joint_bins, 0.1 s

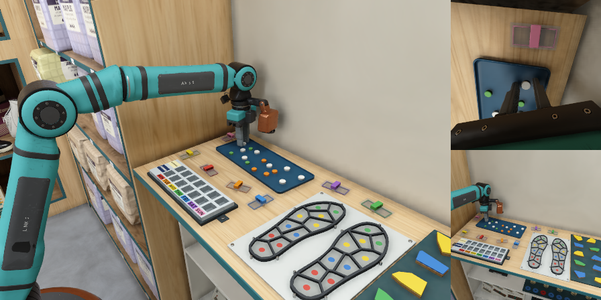R joints -2 20 78 0 82 68, 858 21 20, 0 -1 -100, 91 41 0, 26. Camera 327 -867 523, 41 79 -46, 87 -49 -7

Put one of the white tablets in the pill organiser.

129 128 128 130 128 127 0
